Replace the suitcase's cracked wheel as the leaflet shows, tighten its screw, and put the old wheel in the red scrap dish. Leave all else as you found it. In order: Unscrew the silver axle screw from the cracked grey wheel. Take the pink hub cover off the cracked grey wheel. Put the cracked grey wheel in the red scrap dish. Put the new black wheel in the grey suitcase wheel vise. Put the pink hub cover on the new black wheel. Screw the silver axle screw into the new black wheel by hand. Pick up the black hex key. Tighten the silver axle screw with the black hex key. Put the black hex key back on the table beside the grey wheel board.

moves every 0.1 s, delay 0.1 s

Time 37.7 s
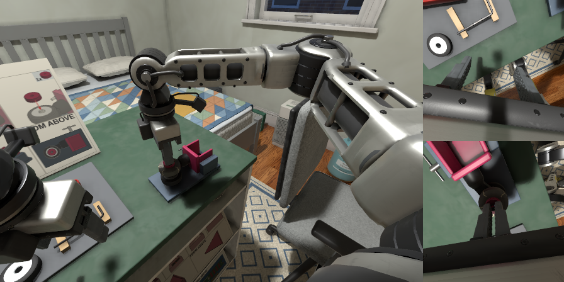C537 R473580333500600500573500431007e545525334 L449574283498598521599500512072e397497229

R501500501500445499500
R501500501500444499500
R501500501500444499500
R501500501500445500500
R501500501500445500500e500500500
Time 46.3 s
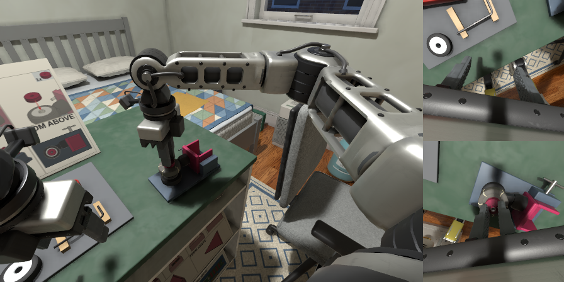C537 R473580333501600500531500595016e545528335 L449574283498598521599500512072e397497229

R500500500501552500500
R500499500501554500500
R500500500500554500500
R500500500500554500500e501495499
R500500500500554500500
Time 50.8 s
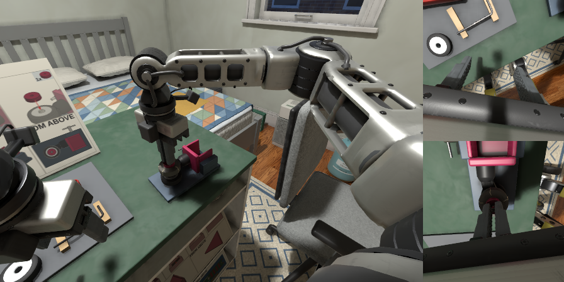C537 R473580334500600500595500470007e545526334 L449574283498598521599500512072e397497229

R500500500499446500500
R500500500499446500500
R500500500500446500500
R501501500500446500500e500499500
R500500500500446500500
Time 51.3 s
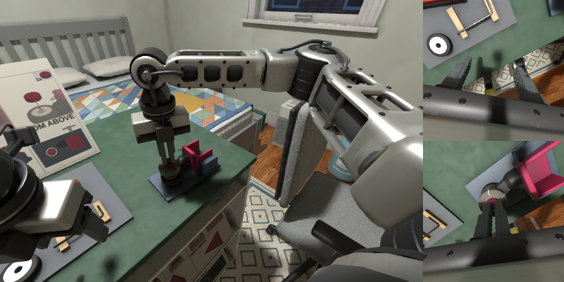C537 R473580333500600500576500565007e545527334 L449574283498598521599500512072e397497229

R500500500500446500500
R500500500500450500531
R500500500500468500500
hold
hold
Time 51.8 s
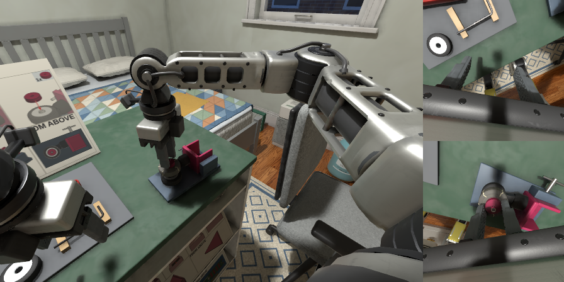C537 R473580333500600500518500598038e545528334 L449574283498598521599500512072e397497229

hold
hold
R500505500
R500509499
hold
R500502500
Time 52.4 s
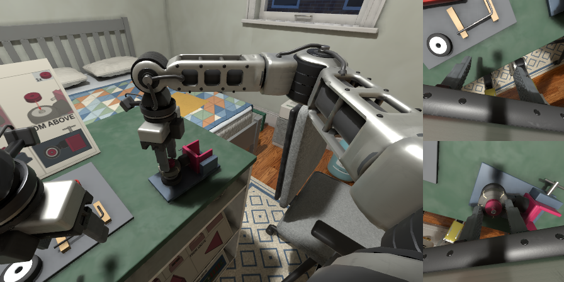C537 R473583333500600500518500598038e545529335 L449574283498598521599500512072e397497229

hold
R500500500500500500462
hold
hold
hold
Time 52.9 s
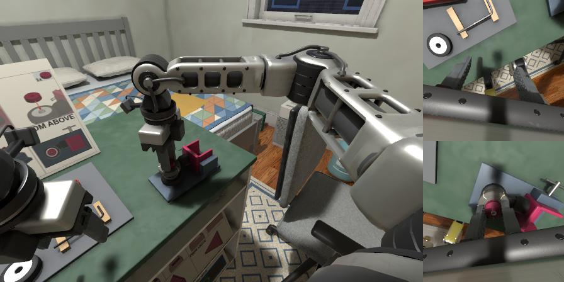C537 R473583333500600500518500598027e545529335 L449574283498598521599500512072e397497229

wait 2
R500499500
R500496500
R500495500
R500495500
R500496500
hold
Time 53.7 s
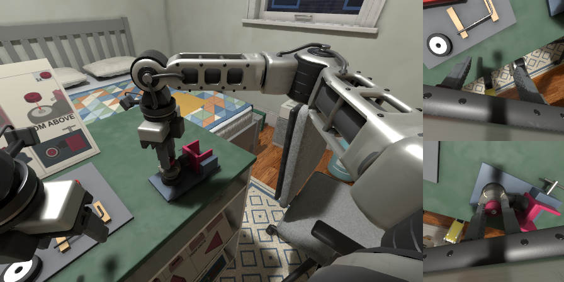C537 R473580333500600500518500598027e545528335 L449574283498598521599500512072e397497229

hold
hold
R500488501 L504500508
R502477504500502500500 L509500517
R508478516500511500500 L513499526
R514486528500520500500 L515499531
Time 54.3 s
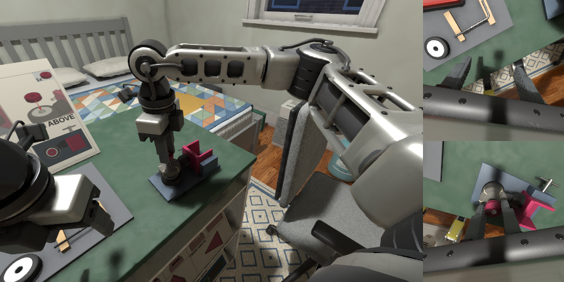C537 R475573336500600500525500597027e547525334 L452574290497598521599500512072e400498235

R518494535500525500500 L517499535
R519499538500527500500 L519499537
R520501539500528500500e511498499 L519499538
R519501538501528500500 L519499539
R519500538501527500500 L519499538
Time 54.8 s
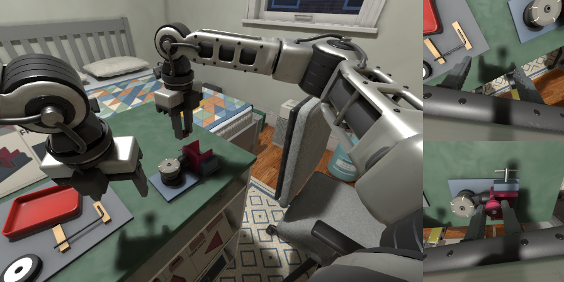C537 R484572356500600500568500573027e553525334 L461573310497598520599500512072e412501251

R519501538500527500500 L519499538
R519501538500527500500 L518499538
R519500538501527500500 L518500537
R518500536501526500500 L516501533
R516501532500523500500 L514504527
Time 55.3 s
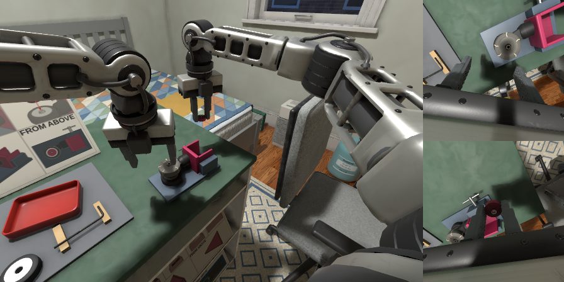C537 R495572377499600500595501531027e552525334 L471573330498598520599500512072e428508263

R512501525500518499500 L508509517
R509500518501513499500 L503512507
R504499509501507500500 L500508502
hold
R500500500
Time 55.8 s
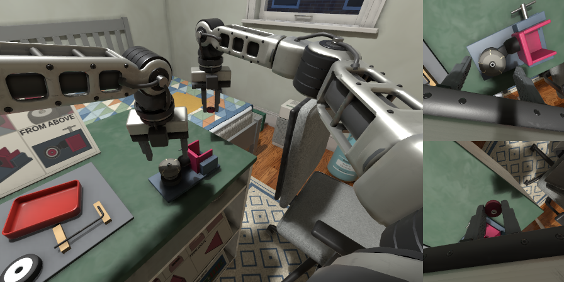C537 R498573385500600500599500510027e549526334 L473577334498598520599500512072e432512266

hold
L499501500
L500510500
L500520499
L500522499
L500519499
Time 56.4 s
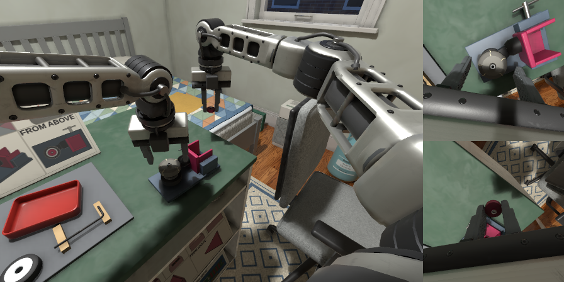C537 R498573385500600500599500511027e549526334 L473583334498598520599500513072e432515267

L501511499
hold
hold
L500500500500500500460
L499500501500500500460
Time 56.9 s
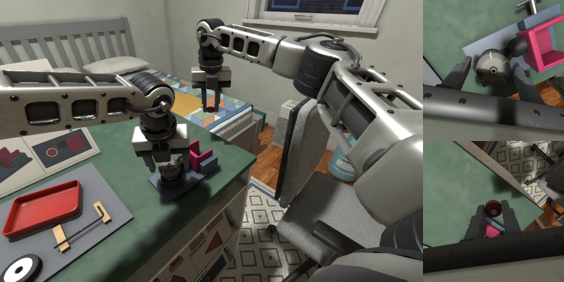C537 R499573385500600500599500511027e549526334 L473586334498598521599500512055e432516267

L499500501500500500460
L500500500500500500490
L500500500500500500490
L500500500500500500490
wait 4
L500488500
L498476499
L489469496500497500500
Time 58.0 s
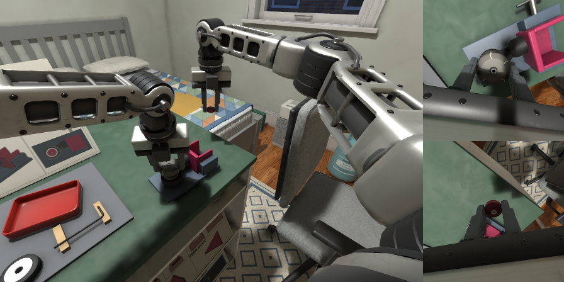C537 R499573385500600500599500511027e549526334 L473581334498598520599500512052e431514266

L477471493500492500500
L464484489499488500500e478483485
L455498485499485500500
L451505484499484500500
L450505483499484500500
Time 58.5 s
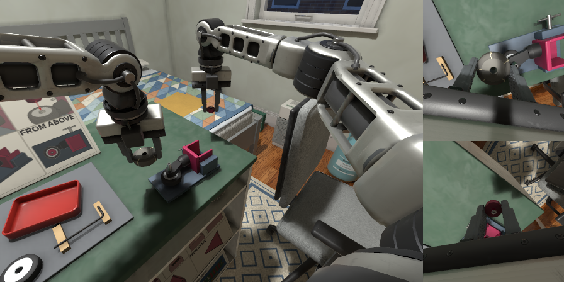C537 R498573385500600500599500511027e549526334 L456575328494598519595500532052e418506258

L450505483499483500500
L450505484499483500500
L451506484500484500500
L451505483500484501500
L451505483500484501500
